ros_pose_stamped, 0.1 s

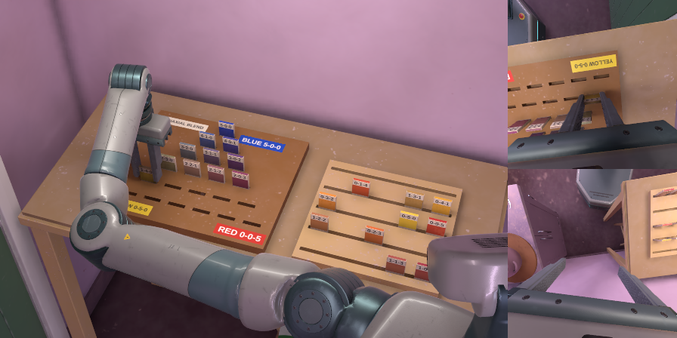R 681 -21 241, 0 0 -100, 0 100 0, 128. L 299 842 64, 0 0 -100, -29 96 0, 37. Base. Camera -500 -86 1316, 54 43 -72, 59 -81 -3
right_pose: {position: {x: 0.6807, y: -0.0206, z: 0.2409}, orientation: {x: 0.000, y: -1.000, z: 0.001, w: 0.001}}
right_gripper: {position: 0.1280}
left_pose: {position: {x: 0.2991, y: 0.8423, z: 0.0643}, orientation: {x: 0.145, y: -0.989, z: -0.001, w: 0.000}}
left_gripper: {position: 0.0370}
base: {forward: 0.0000, left: 0.0000, turn_left: 0.000}

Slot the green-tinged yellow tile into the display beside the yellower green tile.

right_pose: {position: {x: 0.6807, y: -0.0205, z: 0.2409}, orientation: {x: 0.000, y: -1.000, z: 0.001, w: 0.001}}
left_pose: {position: {x: 0.2987, y: 0.8420, z: 0.0647}, orientation: {x: 0.145, y: -0.989, z: -0.001, w: 0.000}}
left_gripper: {position: 0.0470}
